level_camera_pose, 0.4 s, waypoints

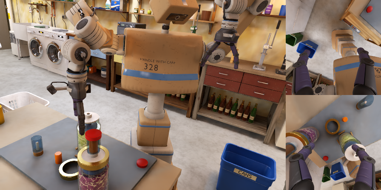R -184 369 601, 0 100 1, -41 -1 91, 103, tips 0 -60 146, 0 60 147. L 343 189 843, 0 100 0, -100 0 -7, 126, tips 0 75 146, 0 -74 147. Base. Camera 1429, 4 39 92, 100 -9 0
R454592400500600501459499591103t500500500i500500500 L586547461500600500400500493126t500500500i500500500 B500500500

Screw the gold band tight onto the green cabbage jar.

R448632396500600500456500590104i500501500
